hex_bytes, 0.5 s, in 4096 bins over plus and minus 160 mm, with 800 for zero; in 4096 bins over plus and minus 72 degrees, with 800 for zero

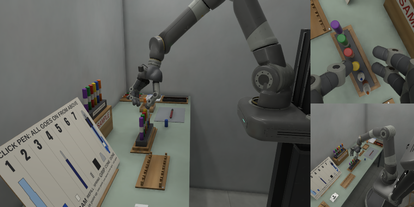R -56 346 1038, -27 90 -35, -80 -1 60, 31, tips 0 -28 176, 30 26 178, 0 27 178, -30 123 158. Base. Camera 522, 0 32 95, 100 1 0

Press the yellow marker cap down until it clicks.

79F8868BB8447FC81FC9F8008008008008008008008008008008077F4800800800
